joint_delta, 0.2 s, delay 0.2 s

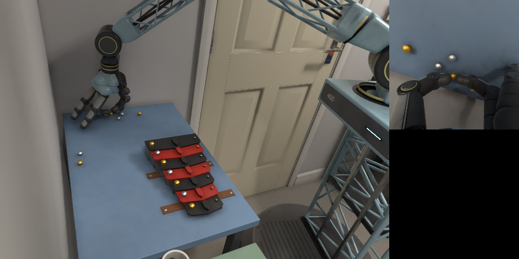R joints 29 65 22 67 -30 49 -38, 879 -269 9, 5 -6 -100, 79 62 0, 7, tips 0 -17 158, 30 120 161, 0 13 160, -30 122 159. Torso joints 524. Camera 743 665 555, -17 -83 -54, -99 13 11

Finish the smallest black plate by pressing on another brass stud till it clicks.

R502466505520508514498493t500503498i500495504m500494497r500491507
